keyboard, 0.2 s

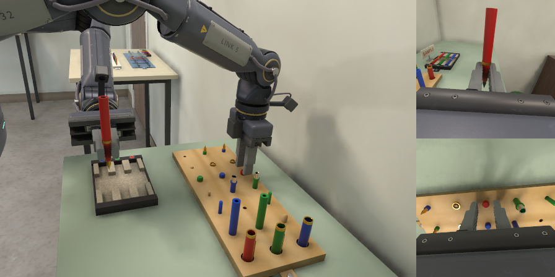R 103 351 611, 0 100 0, 35 0 -94, 26. L -143 238 437, 35 0 -93, -93 0 -35, 10. Base. Camera 374, 3 43 90, 100 -6 0

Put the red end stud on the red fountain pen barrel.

R> f8 L> x10
